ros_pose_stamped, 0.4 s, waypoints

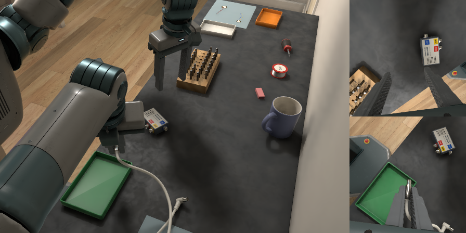R 438 67 122, -16 29 -94, 87 49 0, 11. L 458 341 122, -9 5 -99, -53 -85 0, 69. Camera 716 -314 670, -25 67 -70, 93 37 2
right_pose: {position: {x: 0.4376, y: 0.0673, z: 0.1224}, orientation: {x: -0.499, y: -0.851, z: -0.086, w: 0.142}}
right_gripper: {position: 0.0113}
left_pose: {position: {x: 0.4576, y: 0.3406, z: 0.1220}, orientation: {x: -0.960, y: 0.274, z: 0.050, w: 0.013}}
left_gripper: {position: 0.0694}

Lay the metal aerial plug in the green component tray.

right_pose: {position: {x: 0.4051, y: 0.0316, z: 0.0422}, orientation: {x: -0.500, y: -0.850, z: -0.083, w: 0.142}}
right_gripper: {position: 0.0000}
left_pose: {position: {x: 0.4578, y: 0.3405, z: 0.1219}, orientation: {x: -0.962, y: 0.267, z: 0.047, w: 0.014}}
